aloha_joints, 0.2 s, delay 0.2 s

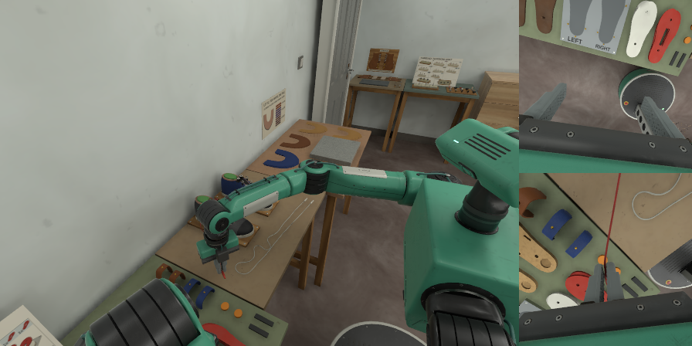R joints 94 -12 -87 52 92 -93 102, 644 177 138, 0 1 -100, -62 -78 -1, 5. L joints 165 70 -139 95 113 -112 19, 456 533 367, 0 0 -100, 0 -100 0, 110. Torso joints 534. Base. Camera 314 599 817, 35 -76 -54, -91 -41 -2
[2.880, 1.225, -2.426, 1.651, 1.967, -1.953, 0.326, 1.00, 1.637, -0.204, -1.514, 0.901, 1.597, -1.629, 1.783, 0.05, 0.534, 0.000, 0.000, 0.000]

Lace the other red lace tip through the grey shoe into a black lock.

[2.879, 1.222, -2.425, 1.650, 1.969, -1.952, 0.327, 1.00, 1.730, -0.315, -1.444, 0.842, 1.632, -1.718, 1.504, 0.00, 0.534, 0.000, 0.000, 0.000]
